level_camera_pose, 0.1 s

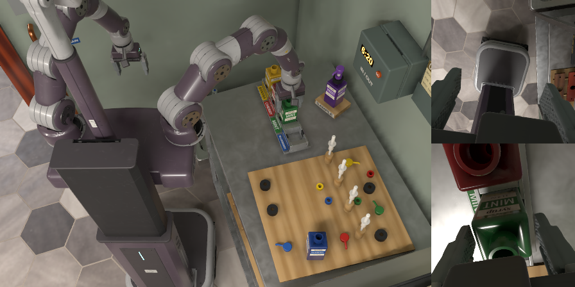R 166 1389 1054, 0 100 0, 97 0 24, 72. L -409 1267 1158, 0 100 0, 100 0 -3, 94. Base. Camera 1511, -7 84 54, 100 8 0
R542847513500600500597500524072 L398817539500600500600500497094 B500500500

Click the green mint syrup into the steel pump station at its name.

hold
